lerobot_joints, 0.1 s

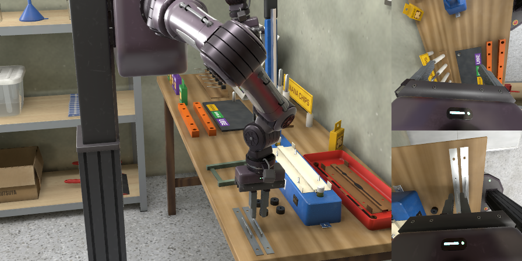R joints 77 81 -124 124 -49 -26 34, 259 -320 51, 0 0 -100, -100 1 0, 15. L joints 134 78 -131 126 -74 4 -150, 412 303 281, 19 -11 -98, -94 27 -21, 110. Torso joints 789. Base. Camera -106 -1372 726, 18 91 -38, 98 -20 -1
{"right_j1.pos": 76.8, "right_j2.pos": 81.1, "right_j3.pos": -123.8, "right_j4.pos": 123.8, "right_j5.pos": -49.2, "right_j6.pos": -25.8, "right_j7.pos": 34.0, "right_grip.pos": 13, "left_j1.pos": 133.7, "left_j2.pos": 78.2, "left_j3.pos": -131.4, "left_j4.pos": 126.1, "left_j5.pos": -74.2, "left_j6.pos": 3.9, "left_j7.pos": -149.9, "left_grip.pos": 100, "t1.pos": 788.5, "forward.pos": 0.0, "left.pos": 0.0, "turn_left.pos": 0.0}

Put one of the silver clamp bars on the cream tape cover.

{"right_j1.pos": 74.6, "right_j2.pos": 79.7, "right_j3.pos": -123.7, "right_j4.pos": 122.2, "right_j5.pos": -46.6, "right_j6.pos": -26.4, "right_j7.pos": 33.3, "right_grip.pos": 13, "left_j1.pos": 133.8, "left_j2.pos": 78.5, "left_j3.pos": -131.4, "left_j4.pos": 126.4, "left_j5.pos": -74.3, "left_j6.pos": 3.7, "left_j7.pos": -149.9, "left_grip.pos": 100, "t1.pos": 789.3, "forward.pos": -0.1, "left.pos": 0.0, "turn_left.pos": 0.0}
